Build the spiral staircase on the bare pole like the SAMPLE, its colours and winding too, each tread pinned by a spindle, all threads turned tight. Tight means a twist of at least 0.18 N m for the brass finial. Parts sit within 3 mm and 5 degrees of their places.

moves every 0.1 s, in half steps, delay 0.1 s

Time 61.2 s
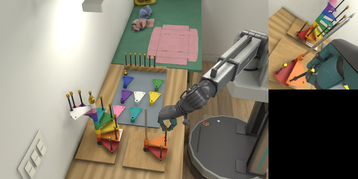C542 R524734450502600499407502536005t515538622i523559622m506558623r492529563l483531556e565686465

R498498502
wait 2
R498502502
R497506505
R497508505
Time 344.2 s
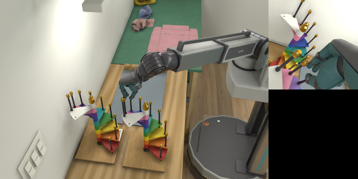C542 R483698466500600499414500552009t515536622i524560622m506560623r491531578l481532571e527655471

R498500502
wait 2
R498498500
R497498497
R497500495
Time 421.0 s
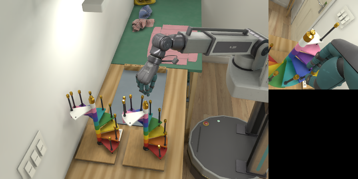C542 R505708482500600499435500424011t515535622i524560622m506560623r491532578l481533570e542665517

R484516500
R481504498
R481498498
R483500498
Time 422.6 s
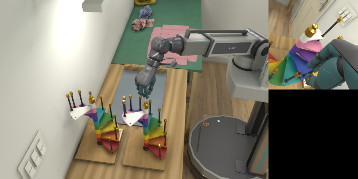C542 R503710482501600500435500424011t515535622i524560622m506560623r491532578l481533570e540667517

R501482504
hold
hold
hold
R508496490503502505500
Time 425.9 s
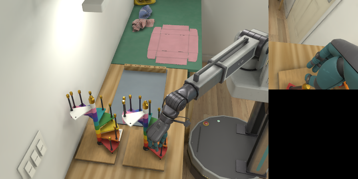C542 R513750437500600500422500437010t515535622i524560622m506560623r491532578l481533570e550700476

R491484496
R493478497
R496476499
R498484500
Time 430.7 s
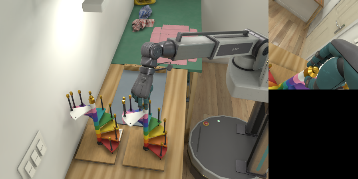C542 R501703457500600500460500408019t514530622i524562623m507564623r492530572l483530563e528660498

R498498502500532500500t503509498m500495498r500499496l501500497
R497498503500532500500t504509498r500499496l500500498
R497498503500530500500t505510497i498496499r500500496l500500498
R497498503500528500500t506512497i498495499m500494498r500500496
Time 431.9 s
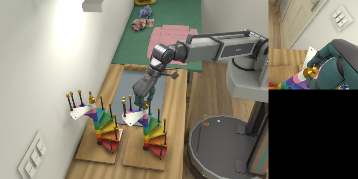C542 R500703457500600500423500436017t511530621i524562623m506563622r492529564l483531556e539660493

R498498502500508500500
R498500502500498500500
Rt511514496
hold
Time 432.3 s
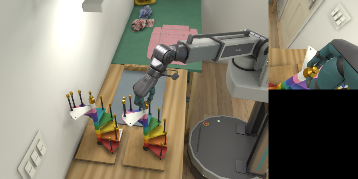C542 R500703457500600500422500438017t511530621i524562623m506563622r492529564l483531556e539660493

hold
hold
R500500502500504500500t512517494i498491498m500494497
R500500502500508500500t513523491i498487497m500490496
Rt513524490
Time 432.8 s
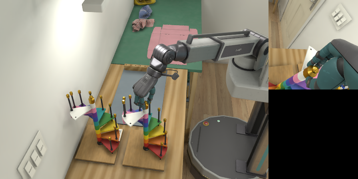C542 R500703457500600501421500438017t512531621i523562623m506563622r492529564l483531556e539660493

Ri498486496
hold
hold
R502500500498506500500
R502498500498510500500t514524490m499490495
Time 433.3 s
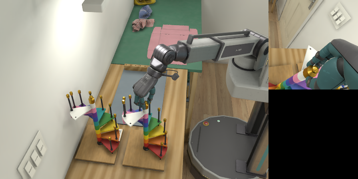C542 R500703458500600500420500439016t512531621i524562623m506562622r492529564l483531556e539660492

R502498500500508500500
hold
hold
R500498502500500500500
hold
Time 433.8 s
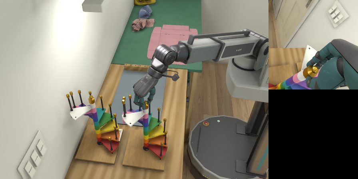C542 R500703458500600500418500443016t511531621i524561623m505562622r492529564l483531556e540660492

hold
hold
R498498502500500500500t515524489i496485495m500491496
hold
hold
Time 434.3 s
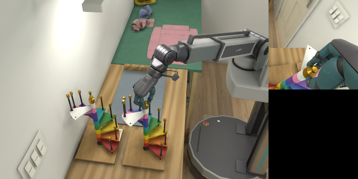C542 R500703458500600501419500442016t512531621i524562623m505562622r492529564l483531556e540660492

hold
Rt513523491i498486496m500491497
Rt507511497i499493499m500496499r500500499
Rt500500499i499500500m500500499r500500499l499500500
Rt500499500i499500500m500501500r499500500l499500500
Ri500501500r499500500l501500500
Rt502500500m500501500r501500500l501500500
Rt502499500i500502500m500502500r501500500
Rt502495500i500508500m500506500r500500501l500500502
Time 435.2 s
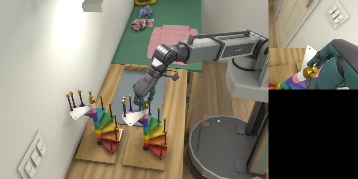C542 R500703458500600501419500442021t511528621i524564623m505564622r492529564l483531556e540660492

Rt503491500i500514500m500509501r499500503l500499505
Rt502494500i500507499m501507500r499501509l500500506
Rt502498500m501503500l500501510
Ri500498500m501501500l500501506
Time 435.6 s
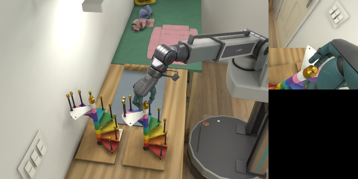C542 R500703458500600501418500442038t514521622i524575623m506572623r492529570l483531561e540660492

Rr500501503
Rr500501503l500501502
Rl500501502
R500490502498502498500r499501503l500501505
R502474500498504498500
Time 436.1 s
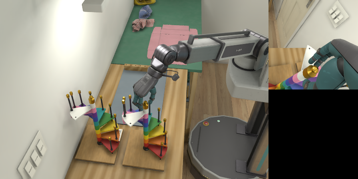C542 R500703458500600501418500442036t515522622i524573623m506573623r492530576l482532567e540660492

R502464500l500500502
R500464502l500500501
R498474502
R498488502
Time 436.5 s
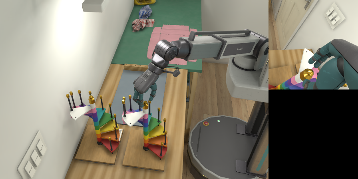C542 R501696457500600500417500444036t515522622i524573623m506573623r491531579l482532570e540655491

hold
hold
Ri500498500
R505494495505496505500t500503500i500495500m500497500
R514494482512494509500t500507500i500492500m500493500
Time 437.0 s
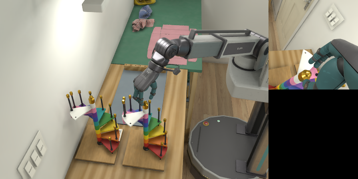C542 R501695457500600500417500444036t515522622i524573623m506573623r491531579l482532570e540653491

R534514461520490514500t500509500i500492499m500490500
R554540447524488517500t500510500i500493499m500490500
R561564453525486521500t500503500i500495499m500495500
R560578468526486523500t500503500i500498500m500497500
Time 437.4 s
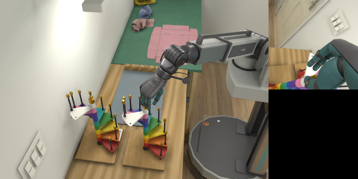C542 R508699449490599513422500438018t515531622i524563622m506563623r491531579l482532570e550656480

R558588483526486523500t500503500
R554594492523486521500i500499500
R549598497521486522500t501504499i499500500m500497499r500500499
R545600500521488522500t500500501i500502500m500499500
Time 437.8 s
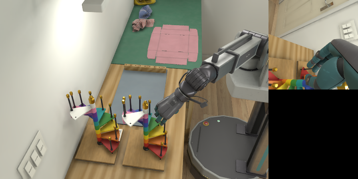C542 R520717445471591529429500430011t515534622i524561622m506560623r491531579l482532570e567675472

R539602501519486522500i500499500m500501500
R531602501519486522500t501507498i500498500m500497499r500500498l501500500
R515594505517486521500t500500499i500502501m500501501r500500499l500500501
R497578507515486519500t500499500i500499500m500501501
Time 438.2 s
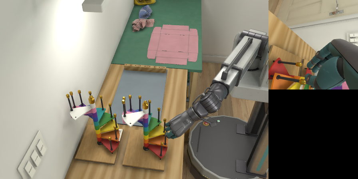C542 R528739445453579539436500423009t515536622i524561622m506559622r491531578l482532570e581698470

R483552508509490512500
R479528505m500501500
R479512499500500500500
R484504493
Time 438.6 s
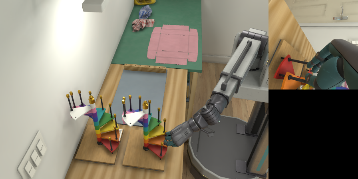C542 R526751446442571541442500419010t515535622i524560622m506560623r491531578l482532570e582711471

R490498494
hold
hold
hold
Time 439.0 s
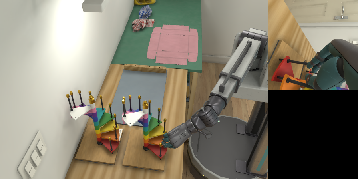C542 R524752444443571541441500419010t515535622i523560622m506560623r491531578l482532570e580711469

R503498505
R506498509
R512494508
R515488505
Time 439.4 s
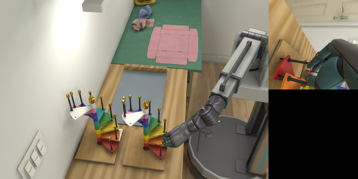C542 R525752445443571541441500419010t515535622i523560622m506560623r491531578l482532570e581711470

R516484498
R513484495
R507488496
hold
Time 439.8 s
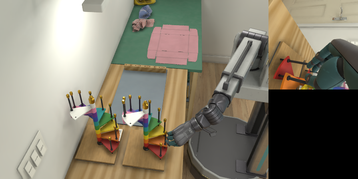C542 R528749444443571541441500419010t515535622i523560622m506560623r491531578l482532570e584709470

hold
hold
R506488501496506499500
R514474499490512500500
R517460504486518501500
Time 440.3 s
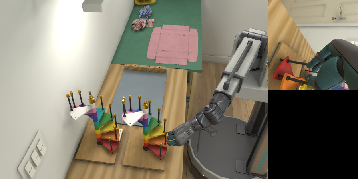C542 R529747444444572541440499420010t515535622i523560622m506560623r491531578l482532570e585708469

R518452514482524500500
R513448528478526501500
R507452541478526503500
R501458549479526505500
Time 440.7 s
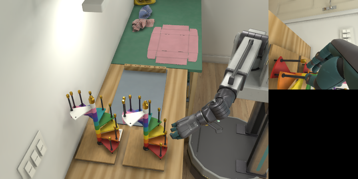C542 R533739445449576540430490430010t515535622i523560622m506560623r491531578l482532570e589700471

R497466552479526507500
R492472553479526507500
R488478556479526509500
R484488557481524508500
